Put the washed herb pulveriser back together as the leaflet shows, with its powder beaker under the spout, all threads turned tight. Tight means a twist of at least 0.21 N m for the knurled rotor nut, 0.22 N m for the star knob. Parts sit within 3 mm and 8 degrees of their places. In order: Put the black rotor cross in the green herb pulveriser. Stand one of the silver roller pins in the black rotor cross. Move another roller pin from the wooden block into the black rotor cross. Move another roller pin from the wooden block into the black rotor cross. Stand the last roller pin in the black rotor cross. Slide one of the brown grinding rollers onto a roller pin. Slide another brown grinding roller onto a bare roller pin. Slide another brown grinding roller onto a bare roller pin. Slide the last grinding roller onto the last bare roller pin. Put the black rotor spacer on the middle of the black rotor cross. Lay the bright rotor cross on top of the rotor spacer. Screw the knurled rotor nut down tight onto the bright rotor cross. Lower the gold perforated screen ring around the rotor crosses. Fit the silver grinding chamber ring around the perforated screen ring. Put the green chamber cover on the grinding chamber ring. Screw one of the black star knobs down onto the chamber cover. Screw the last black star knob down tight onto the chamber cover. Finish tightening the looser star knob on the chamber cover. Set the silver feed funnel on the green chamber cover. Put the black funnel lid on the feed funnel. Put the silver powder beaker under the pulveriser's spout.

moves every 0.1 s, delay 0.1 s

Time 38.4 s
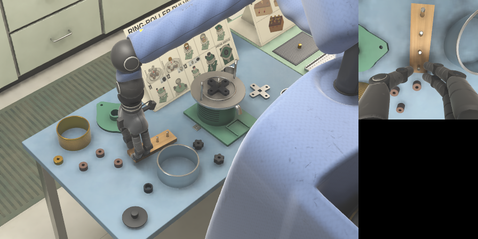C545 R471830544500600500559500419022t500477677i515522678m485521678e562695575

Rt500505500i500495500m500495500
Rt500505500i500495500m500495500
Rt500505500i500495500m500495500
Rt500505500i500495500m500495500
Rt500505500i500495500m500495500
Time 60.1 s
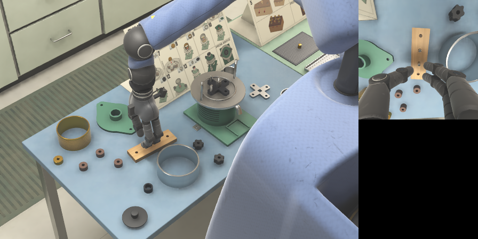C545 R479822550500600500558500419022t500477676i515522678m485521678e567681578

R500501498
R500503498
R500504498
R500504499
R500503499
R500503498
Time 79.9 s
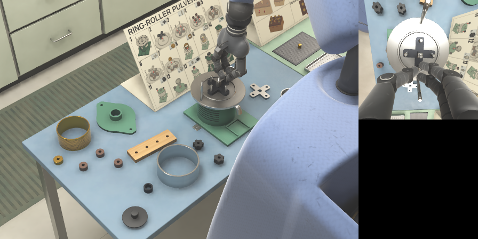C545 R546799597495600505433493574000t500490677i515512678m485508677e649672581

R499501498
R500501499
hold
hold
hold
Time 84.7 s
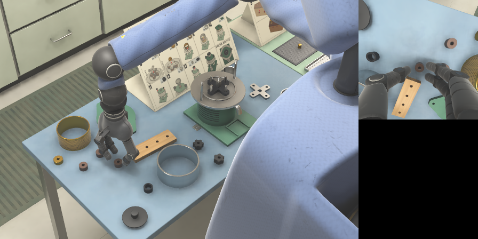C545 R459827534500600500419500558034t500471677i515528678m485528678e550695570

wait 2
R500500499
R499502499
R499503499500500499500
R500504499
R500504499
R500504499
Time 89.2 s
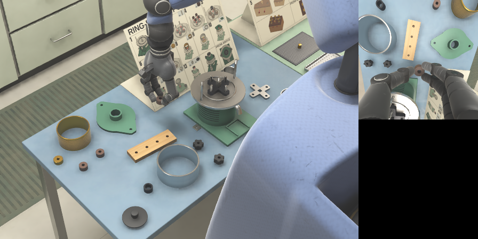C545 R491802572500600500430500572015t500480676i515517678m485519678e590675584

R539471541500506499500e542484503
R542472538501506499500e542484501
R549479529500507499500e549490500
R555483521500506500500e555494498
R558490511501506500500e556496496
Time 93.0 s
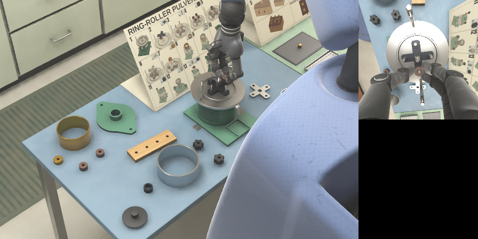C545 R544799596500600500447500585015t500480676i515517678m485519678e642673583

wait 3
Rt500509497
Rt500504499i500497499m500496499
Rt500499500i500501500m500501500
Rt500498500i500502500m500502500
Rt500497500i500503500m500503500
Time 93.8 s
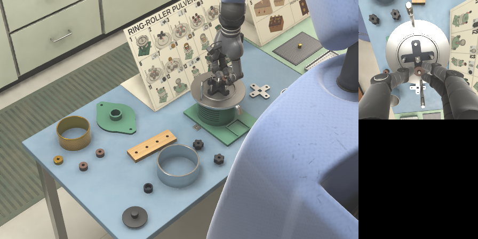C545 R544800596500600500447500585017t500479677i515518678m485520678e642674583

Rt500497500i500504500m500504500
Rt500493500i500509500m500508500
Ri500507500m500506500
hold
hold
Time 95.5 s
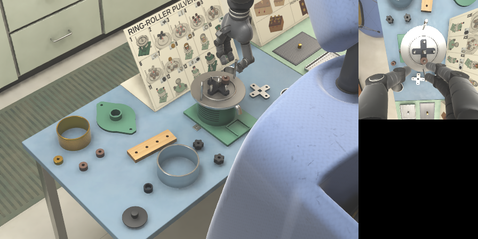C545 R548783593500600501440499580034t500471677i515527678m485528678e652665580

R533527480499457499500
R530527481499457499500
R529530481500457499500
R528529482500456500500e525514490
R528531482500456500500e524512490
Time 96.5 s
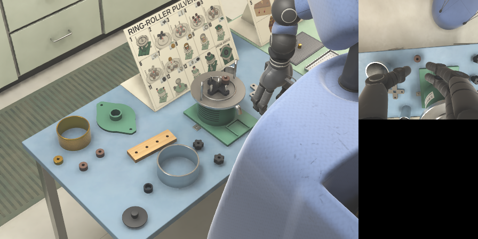C545 R580814575500600500418500443034t500471677i515527678m485528678e674676572

R504522497
R501512498
R500505499
R500501499
hold
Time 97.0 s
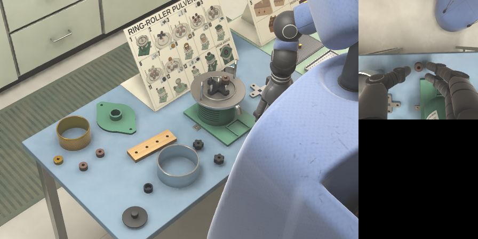C545 R583827573500600500421500439034t500471677i515527678m485528678e673682572

hold
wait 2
R499499499
R500501499
R500503499500499500500
R500504499
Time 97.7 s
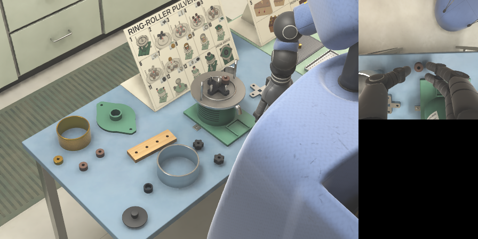C545 R583828573500600500421500439034t500471677i515527678m485528678e673682572

R500504499e498501501
R500503499e498500501
R499503499
R500504499
R500504499
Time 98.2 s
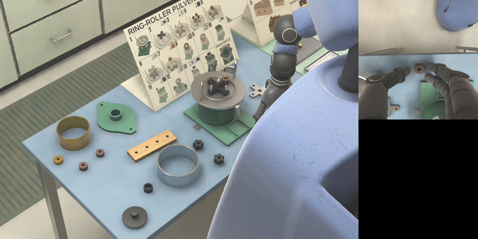C545 R583831574500600500421500438034t500471677i515527678m485528678e672683573

R500504499
R500503499
R499501499500500500500
hold
hold
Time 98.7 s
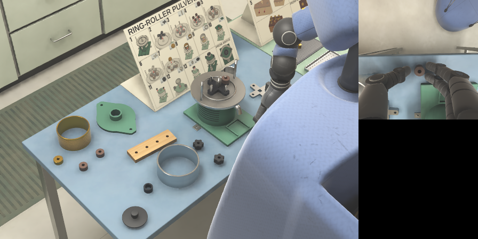C545 R583834574500600500421500438034t500471677i515527678m485528678e671684573

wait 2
Rt500505500i500495500m500495500
hold
Rt500505500i500495500m500495500
Rt500505500i500495500m500495500
Rt500505500i500495500m500495500
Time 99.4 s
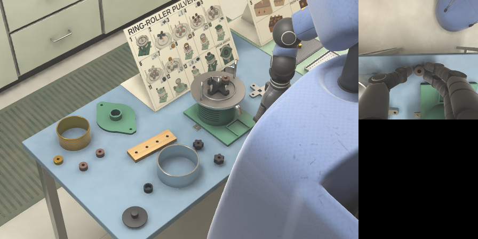C545 R583833574500600500421500438025t500476677i515523678m485523678e671684573

Rt500505500i500495500m500495500
Rt500502500i500495500m500499500
Ri500499500m500499500
Rt500505498i500497498m500496498
Rt500508497i500495498m500493498
Rm500494498
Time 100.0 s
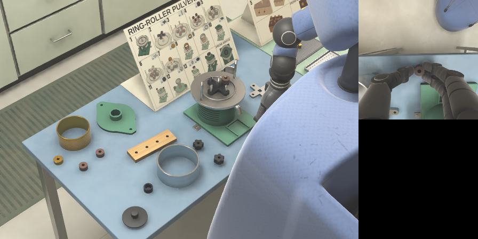C545 R583833574500600500421500438017t500480677i515518678m485519678e671684573

hold
R500498498
R500495498
R500490499
R499481500
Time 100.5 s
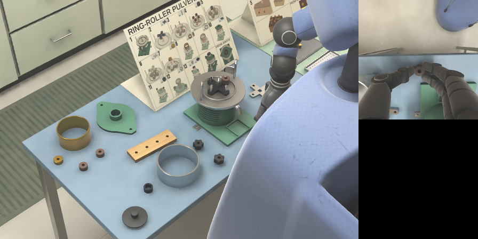C545 R583832574500600500421500438016t500480676i515518678m485519678e671684573

R497473500
R493464502e503484499
R489456505t500508497i500494498m500493498e501481500
R482452508499502499500t500509497i500493498
R476451511499503499500t500510496m500492497
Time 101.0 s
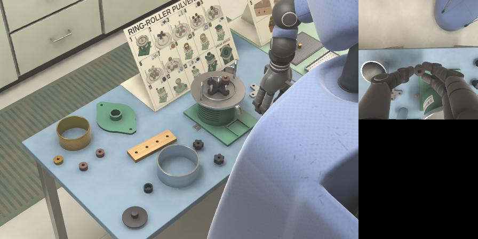C545 R580817575499600500421500438016t500480676i515518678m485519678e674677572

R471452514500503499500e482479508
R468454515500502500500e479478508
R465456516500502500500e475479509
R463461517500503499500e469482511
R458469520500503499500e460486513
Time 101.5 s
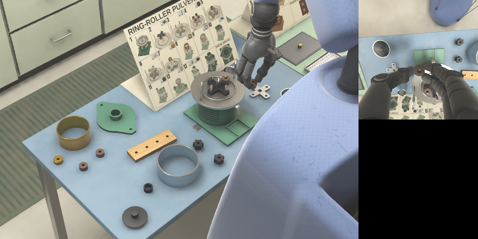C545 R563790584499600500418499443015t500481676i515518678m485519678e664666576

R453481522500503499500e455491514
R452493523500502500500e455496512
R454503522500502500500e455502511
R463509517500502500500e461507509
R472510512501502501500e471508506
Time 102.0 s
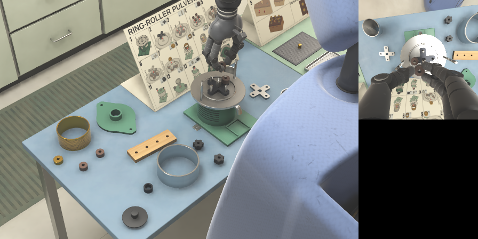C545 R538785597501600499415500447015t500481676i515518678m485519678e640661582

R484513507e483509503
R493512502
R498507500
R499503499
hold
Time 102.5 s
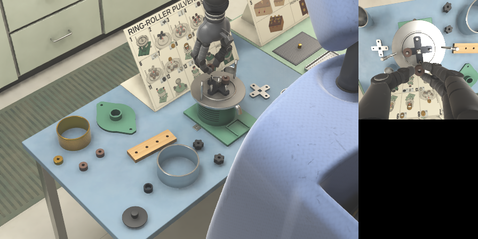C545 R532791600500600499415500448015t500481676i515518678m485519678e630664584

hold
hold
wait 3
R501499497
R501500495
R501500495
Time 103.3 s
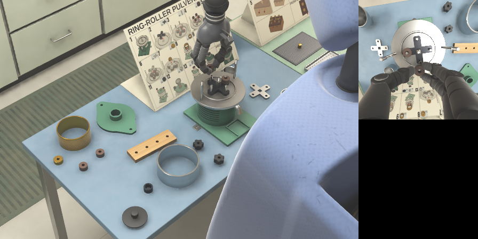C545 R532792600500600500415499448015t500481676i515518678m485519678e630664584

R502500495
R502500495
R501500495t500509497i500492497
R501500495
R501501495
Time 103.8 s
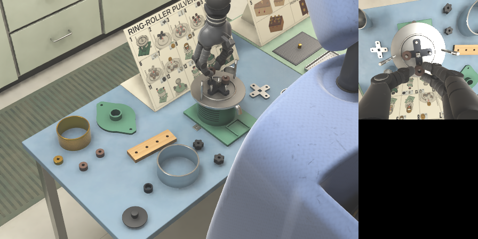C545 R533793598500600500415499448015t500481676i515518678m485519678e631665584

R501502496
R500503498
R500504499
R500504499
R500503498
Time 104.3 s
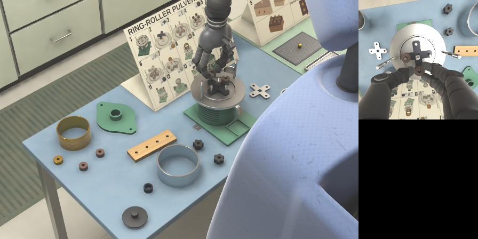C545 R533795597500600500415500448015t500481676i515517678m485519678e631666584

R499502498
R499502499
R500503499
R500503499
R500503499
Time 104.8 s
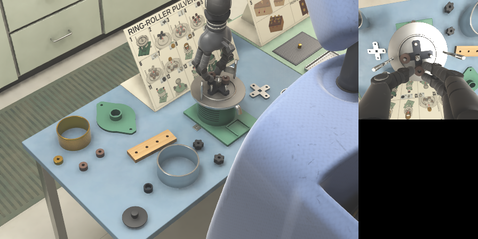C545 R533797597500600500415500448015t500481676i515517678m485519678e631668584

R499502499
R500503498
R500503498
R500503498
hold
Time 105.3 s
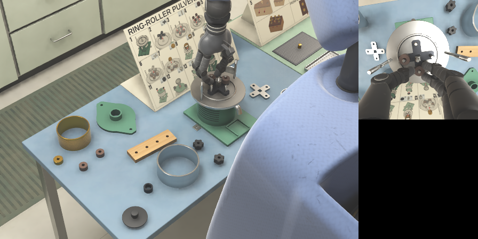C545 R533800597500600500415500448015t500481676i515517678m485519678e631669584

hold
Ri500493498m500493498
Rt500504499i500497499m500497499
R500497499t500499500i500501500m500501500
Rt500498500i500502500m500502500
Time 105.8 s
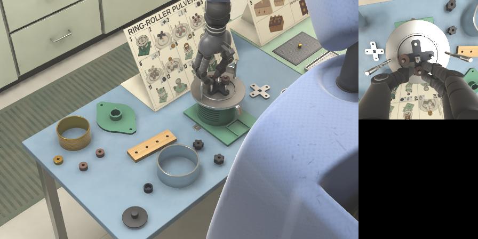C545 R533800597500600500415499448016t500480677i515518678m485519678e630670584

R500496498t500497500i500503500m500503500
R500492498t500497500i500504500m500504500
R498487498t500493500i500508500m500507500
R492482495500499500500e494490500
R484479490500497500500
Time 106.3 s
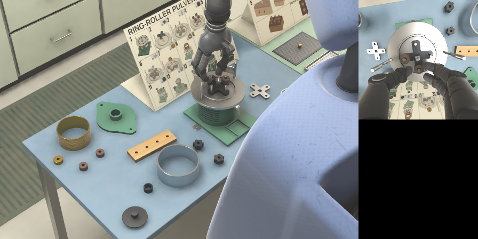C545 R532797597499600500415499448028t500474677i515524678m485525678e631668584

R470484481500492499500
R457492474500487499500
R449502470500483499500e450500503
R447508468500482500500e447503501
R447513467500482500500e446508499
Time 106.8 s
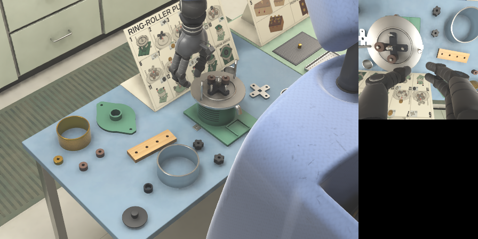C545 R515792587500600499426500433034t500471677i515527678m485528678e614664585

R449518467500482500500e444513496
R449520469500481501500e443513493
R449522469500481501500
R449522469501482501500
R449523468501482501500
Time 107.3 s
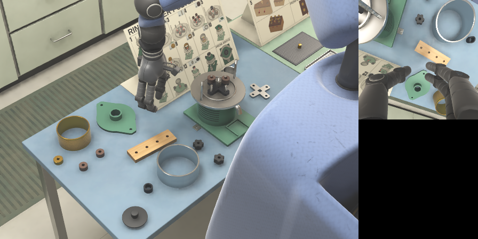C545 R484804569501600499457500410034t500471677i515527678m485528678e582669582

R449522469500482501500e445516483
R450522469500482501500
R451522470501482501500
R454522472501483501500e448515475
R461521476501486501500
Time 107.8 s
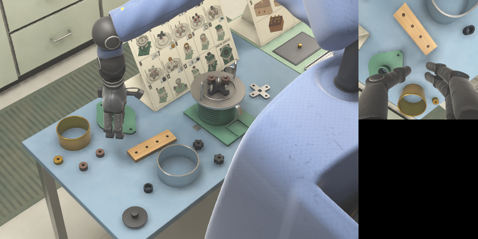C545 R456817552501600500490500401034t500471677i515527678m485528678e551678572

R470519481501490501500
R482516488500494501500
R491513494
R497509497
R499504498
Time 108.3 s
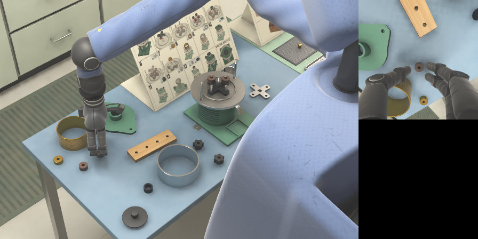C545 R444827546501600500503500400034t500471677i515527678m485528678e536685563

R499500499
hold
hold
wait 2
R500500499
R500502499
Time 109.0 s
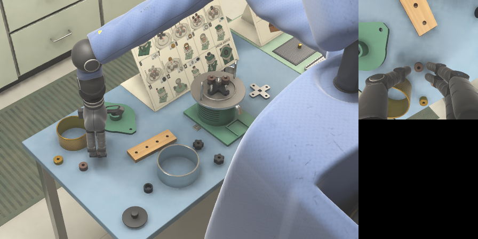C545 R444828546500600500503500400034t500471677i515527678m485528678e535686562

R500504499501501500500
R500504499
R500503499
R500503500
R500504499
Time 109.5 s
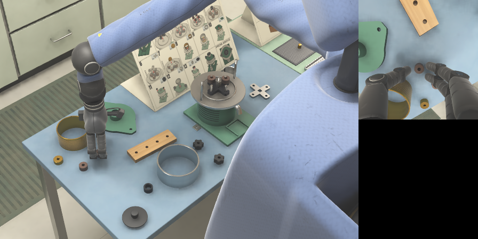C545 R444830546500600500502500400034t500471677i515527678m485528678e535687562

R500504499
R499504499
R499504499
R500503498
hold
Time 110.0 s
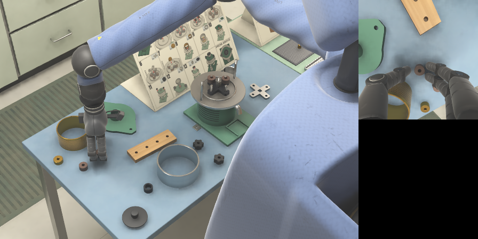C545 R444833546500600500502500400034t500471677i515527678m485528678e534690561

hold
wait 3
Rt500505500i500495500m500495500
hold
Rt500505500i500495500m500495500
Rt500505500i500495500m500495500
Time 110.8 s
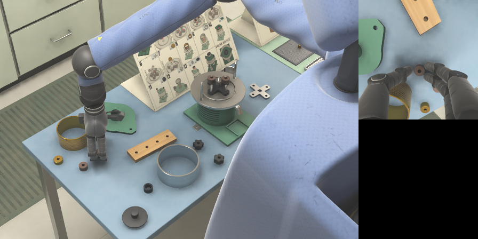C545 R444833546500600500502500400026t500475677i515524678m485524678e534690561

Rt500505500i500495500m500495500
Rt500505500i500495500m500495500
Rt500505500i500495500m500495500
Rt500502499i500499499m500499499
Rt500505498i500497499m500496499
Rt500508496i500494497m500494497
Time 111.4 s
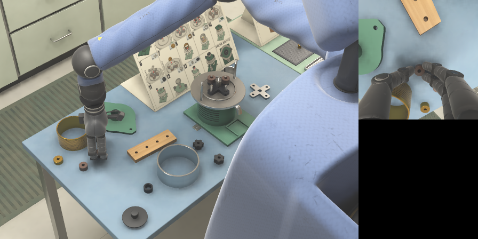C545 R444833546500600500502500400017t500480677i515519679m485520679e534690561

Rt500510496i500492497m500492497
hold
hold
hold
R500497499
R500493499
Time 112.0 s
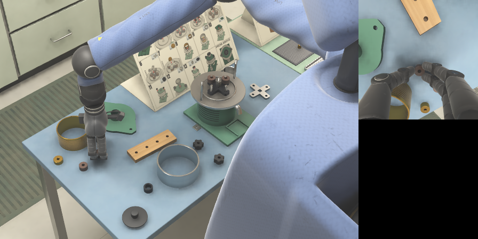C545 R444833546500600500502500400015t500481676i515518678m485519678e534690561

R503487500
R508480503500499500500
R517474507500497500500e517480512
R527469511500495500500e523472516
R536466515500493500500
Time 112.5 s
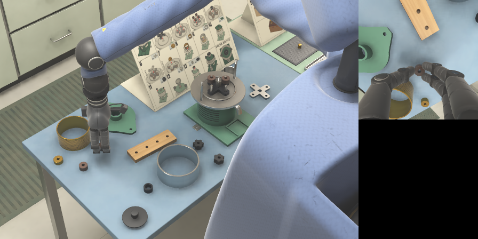C545 R446827547500600501503501400015t500481676i515518678m485519678e539683565

R541463518499491499500
R544463520499491499500
R544462520500491499500
R545463520500491499500e546467515
R545463519499491499500e545469512
